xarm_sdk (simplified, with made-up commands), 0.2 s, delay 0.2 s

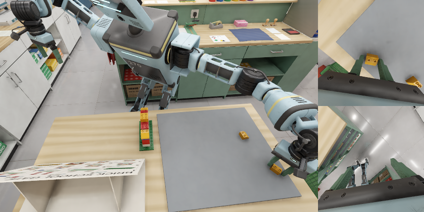R 434 -313 220, 0 0 -100, 0 -100 0, 110. L 363 788 25, 1 -1 -100, -32 -95 0, 41. Base. Camera 789 495 625, -60 -33 -73, -49 87 0
right.set_servo_cartesian([434.2, -313.4, 220.1, -180.0, 0.0, 0.0])
right.set_gripper_position(850)
left.set_servo_cartesian([363.5, 787.5, 24.6, 179.9, -0.9, -18.4])
left.set_gripper_position(314)
base.move(0.0, 0.0, 0.0)

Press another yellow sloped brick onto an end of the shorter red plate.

left.set_servo_cartesian([363.5, 787.5, 25.1, 179.9, -0.9, -18.5])
left.set_gripper_position(5)
base.move(0.0, -0.1, 0.0)
